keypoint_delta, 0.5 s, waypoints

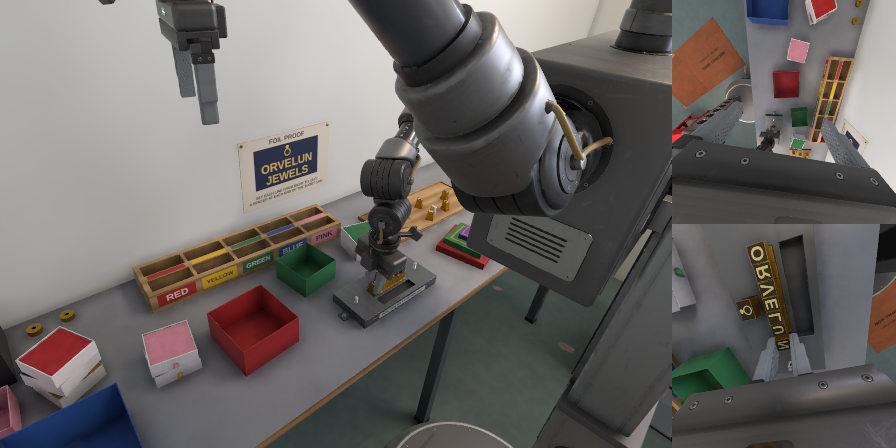R 117 650 725, -6 100 7, 64 10 -76, 17. L -177 177 552, 0 100 0, -49 0 87, 110. Base. Camera 703, 2 55 83, 100 -4 0

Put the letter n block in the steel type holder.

R491509511525504469503497495 L500500500 B500500500
